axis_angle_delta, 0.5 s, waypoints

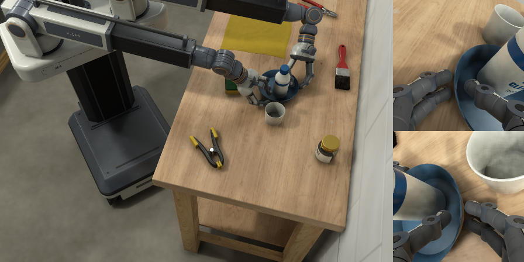R 583 442 911, 31 56 -77, 47 -79 -39, 15, tips 0 -17 145, 12 15 147, -12 15 147. L 589 571 908, 57 -56 -60, -52 -81 26, 14, tips 0 16 145, 12 -15 147, -12 -16 146. Camera 1252 -171 2086, -48 24 -84, 49 87 -3

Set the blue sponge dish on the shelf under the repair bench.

right position: 0.0 0.0 0.0; rotation: 0.00 -0.88 0.47 0.8; gripper: 0.0; thumb: 0.0 0.8 0.0; index: 0.0 -1.0 0.0; middle: 0.0 -0.9 0.0
left position: 0.0 0.0 0.0; rotation: 0.81 -0.12 0.58 0.6; gripper: 0.0; thumb: 0.0 -0.8 0.0; index: 0.0 1.0 0.0; middle: 0.0 0.9 0.0
